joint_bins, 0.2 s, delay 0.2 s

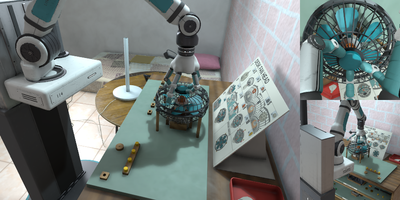R joints -22 25 103 0 52 12, 549 203 174, 0 0 -100, 99 17 0, 38, tips 0 -27 132, 112 -37 129, 16 22 132, -16 22 132, -110 -36 130. Torso joints 674. Base. Camera 731 -505 567, -35 78 -52, 91 41 0

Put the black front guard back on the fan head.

128 129 129 128 126 128 38 128 128 128 128 128 128 128 128 128 128 128 128 128 128 128 128 128 128 128
